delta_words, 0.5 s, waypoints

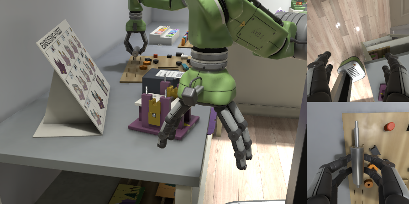R -80 367 1600, 0 100 0, 100 0 -4, 23, tips 18 -20 146, 18 19 146, -18 19 146, -18 -20 146. L 90 300 546, 0 100 0, -87 0 49, 126, tips 18 74 147, 18 -74 147, -18 -74 147, -18 74 147. Base. Camera 1229, 0 36 93, 100 0 0

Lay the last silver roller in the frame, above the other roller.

R right 27 up 89 near 160 cw 5 close 15t500527487i500463479m500462479r500537480 L right 1 near 1 tipaway 0 B500500500
